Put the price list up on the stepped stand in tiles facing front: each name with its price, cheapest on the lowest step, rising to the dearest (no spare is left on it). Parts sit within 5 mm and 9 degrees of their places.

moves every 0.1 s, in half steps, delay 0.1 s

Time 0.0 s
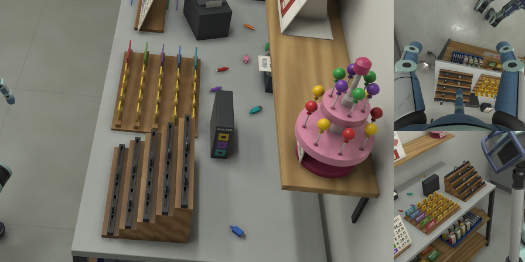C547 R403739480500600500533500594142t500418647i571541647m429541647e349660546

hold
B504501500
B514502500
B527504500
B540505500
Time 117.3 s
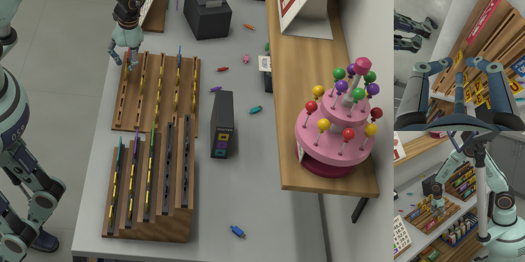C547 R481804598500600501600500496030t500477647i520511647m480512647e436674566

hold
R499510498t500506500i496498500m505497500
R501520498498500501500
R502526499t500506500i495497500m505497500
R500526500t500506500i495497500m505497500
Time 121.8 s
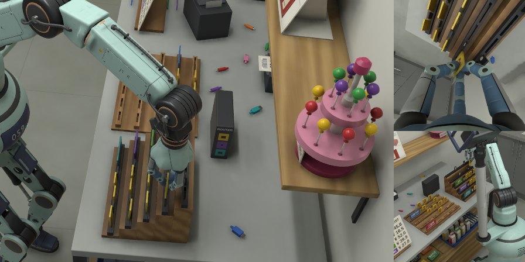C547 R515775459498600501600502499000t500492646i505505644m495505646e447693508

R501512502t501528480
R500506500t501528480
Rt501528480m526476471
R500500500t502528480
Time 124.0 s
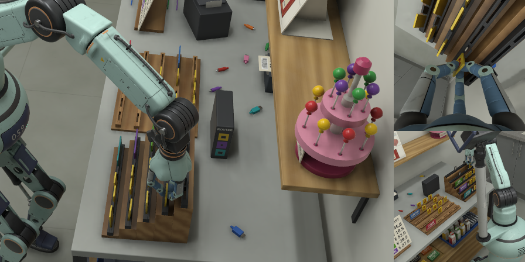C547 R515784460500600500600500505000t500491647i504505644m494504646e448694508

Rt502529480
Rt502529480m525476473
Rt502523486i478485482m522483481
Rt501508496i492494495m507493495
R500498500t500499500i501500500m499500500
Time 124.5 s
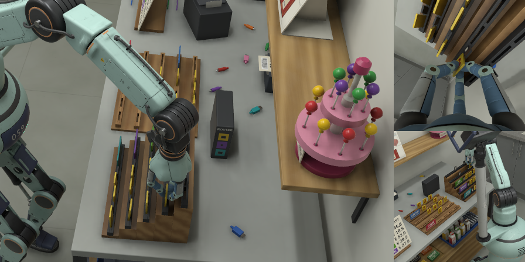C547 R515784460500600500600500505000t500491647i505506645m494505646e448694508

Rt500497500i503501500m498501500
Rt500496499i504502499m496502499
Rt500487499i512505501m488506500
R500494500t500486499i512505502m488506500
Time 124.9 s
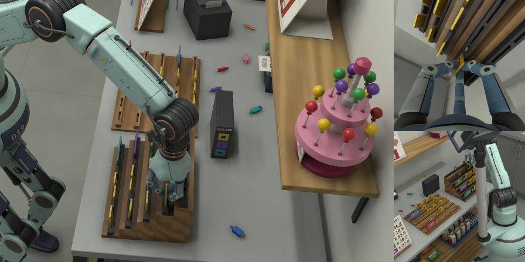C547 R515783460500600500600500505010t500485647i509508644m490507646e448694508

R500478500t500491500i510504502
R499460504t500498500
R496450530i503501500
R494448560
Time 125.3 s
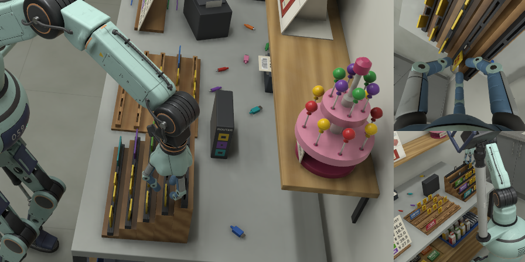C547 R515776462500600500600500505030t500476647i519512646m480512647e446690510

R491472586500502500500t500501500i501500500
R492500602501504502500
R491514607502504501500
R493516604
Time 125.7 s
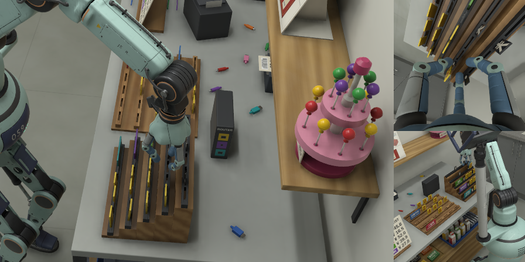C547 R513774483499600500600501503030t500477646i520512646m480512647e442681521

R491516607500502500500
R491516607500504500500
R491516607502504499500
R491518607
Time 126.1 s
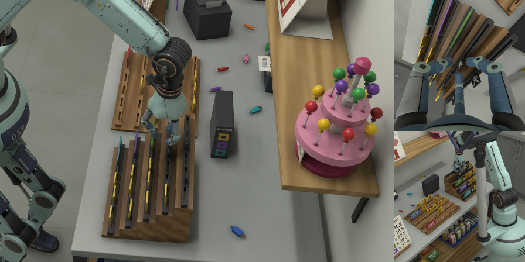C547 R511777506500600500600500500030t500477646i520512646m480512647e438675531

R490518609502502499500
R492516609502504499500
R491520607
R491526605502502499500
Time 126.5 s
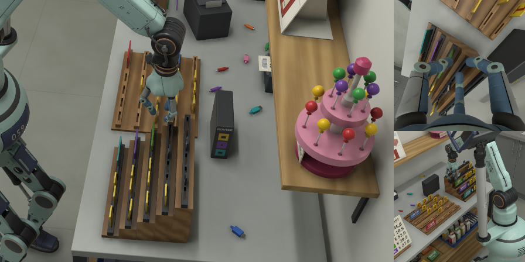C547 R509782530500600500600500498030t500477646i520512646m480512647e436672539

R490538601502504499500
R492550594
R494568574501502502500
R495580556501502502500
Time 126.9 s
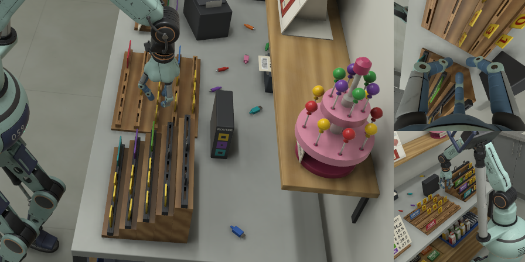C547 R507793549500600500600500496030t500477646i520512646m480512647e440675546

R498566530502502499500
R499544511
R499524502
R500512500
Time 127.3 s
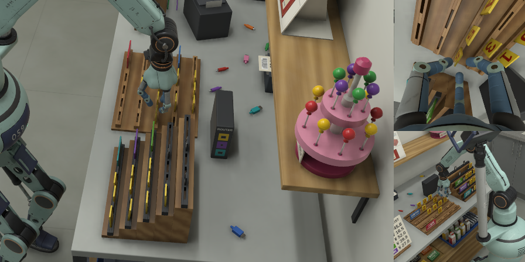C547 R506803554500600500600500495030t500477646i520512646m480512647e446679548

hold
R500502500
hold
hold
hold
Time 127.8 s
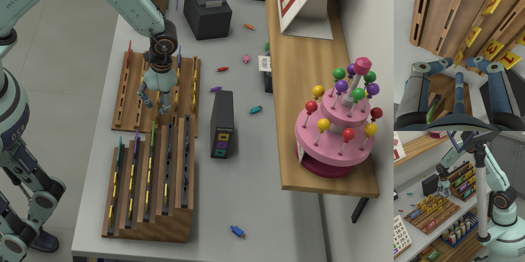C547 R506804554500600500600500495030t500477646i520512646m480512647e446679548

R500510500t500505500i496498500m504497500
R499520498
R499526498t500505500i496497500m504497500
R500526500t500505500i496497500m505497500
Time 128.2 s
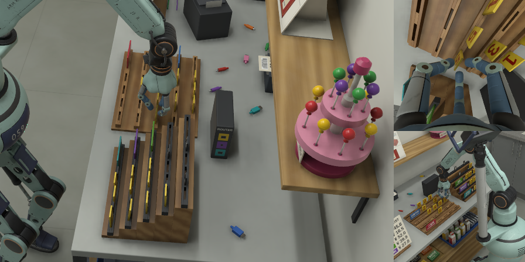C547 R506807553500600501600500495022t500482646i517510646m483509647e448681548

R500520500t500505500i496497500m505498500
R500512500t500505500i496498500m505498500
R500506500t500505500i496498500m505497500
Rt500505500i496498500m505497500
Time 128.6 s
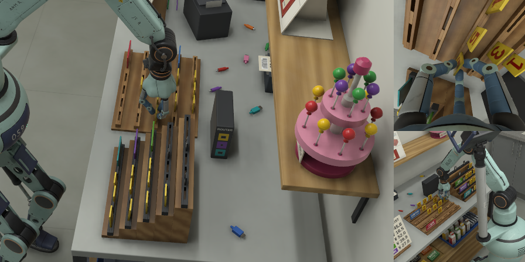C547 R506811553500600500600500495011t500488647i512507647m488507647e450682548

Rt500505500i496497500m505497500
Rt500499500i495497500m501499500
Rm500499499
R500500500t500499499i494496499
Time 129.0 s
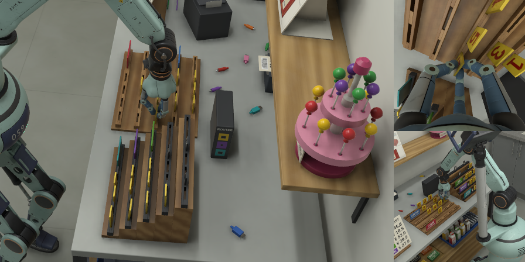C547 R506811553500600500600500495007t500488647i509506648m491506647e450682548

R500494500t500507497i494496496m508495496
R500478500t500519490i482489486m521488486
R499458498t500527483i473483475m530482475
R500432494t500529481i470481472m530481472
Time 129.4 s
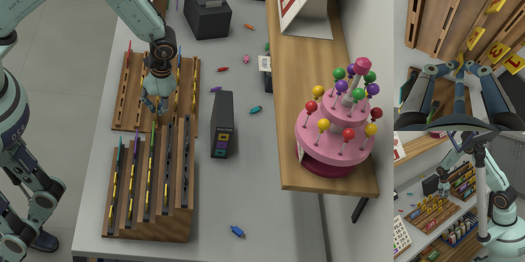C547 R506806553500600500600500495000t500490646i505504646m495505645e447680548

R502414485500498500500t500527481m530481471
R504404470t500527482i470482472m530481472
R505408453t500526482
R508416433
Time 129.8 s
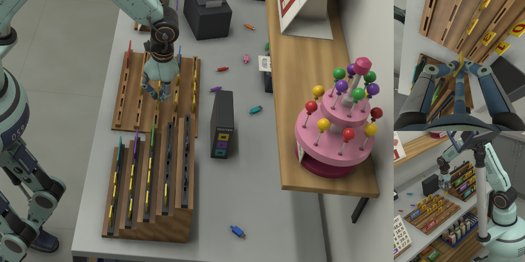C547 R507786547500600501600500496000t500491646i505504645m495505645e437672545

R508428421
R510442412
R512452405499498502500
R512464399
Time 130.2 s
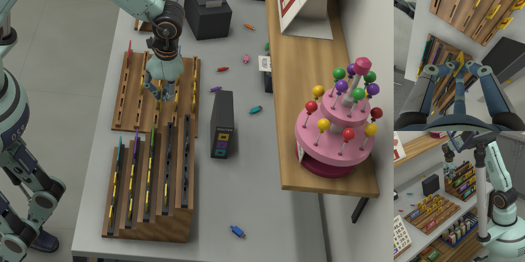C547 R509773528500600501600500497000t500491646i505504645m495505645e433671539

R512472397
R511476395
R512480397
R512482397
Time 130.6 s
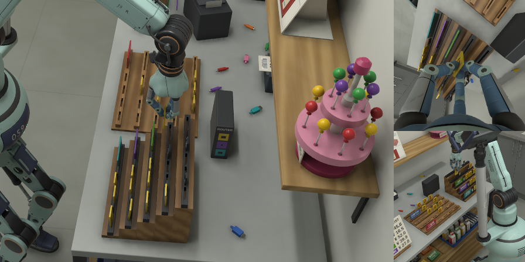C547 R512767506499600501600501497000t500491646i505504645m495505645e436674532

R511484395500498500500
R511492395
R512508397
R508534421
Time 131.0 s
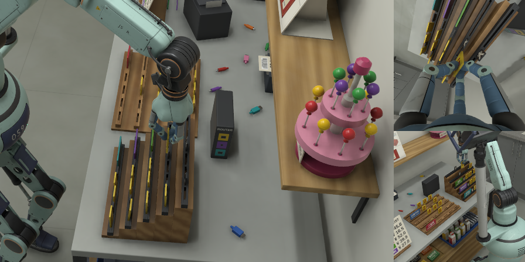C547 R514766483499600502600501498000t500491646i505504645m495505645e441680521

R505554446498500499500
R503550474
R502536491
R500520500
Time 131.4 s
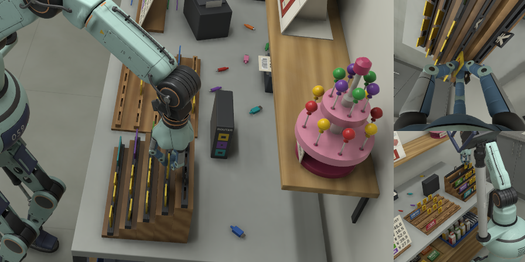C547 R515776475499600501600501498000t500491646i505504645m495505645e445685517

R500510500
R500504500
R500502500
hold
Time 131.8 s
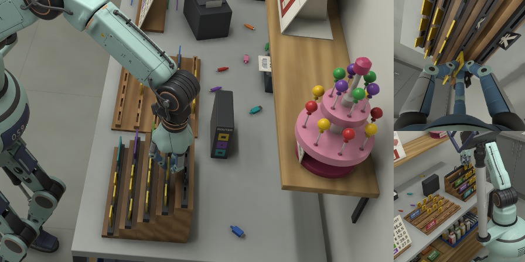C547 R515777475500600501600500498000t500491646i505504645m495505645e445686517

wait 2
R502506501500502500500
R502510501501506502500
R501514502
R501516502
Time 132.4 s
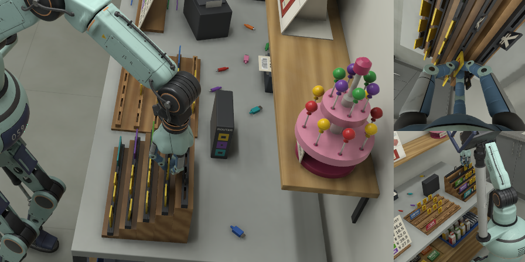C547 R515779476499600501600501495000t500491646i505504645m495505645e446687516

R500518500
R500520500
R500516500
R500512500
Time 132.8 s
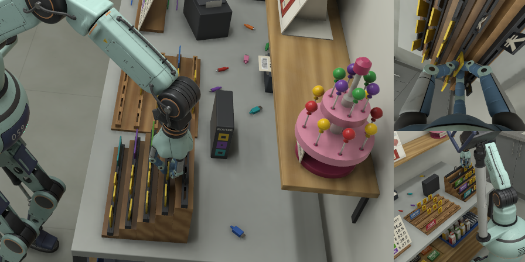C547 R515783476499600501600501495000t500491646i505504645m495505645e447688516

hold
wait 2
Rt500514492i483490488m517489488
R500498500t500499500i499500500m501500500
Rt500498500i502501500m498501500
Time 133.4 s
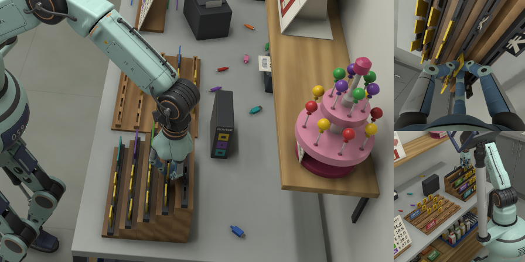C547 R515784476499600501600501495000t500490646i505505646m495505645e447688516

Rt500496500i503502500m497502500
Rt500491500i510505500m490505500
R500494500t500487499i512506500m488505500
R500478500t500491500
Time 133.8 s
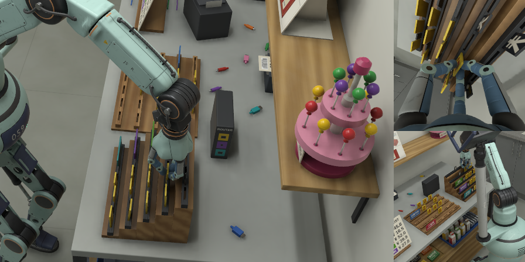C547 R515783476499600501600501495013t500483646i511508646m489508646e447688516

R499462504t500496500
R498452528m497501501
R496452557m498501501
R495476583
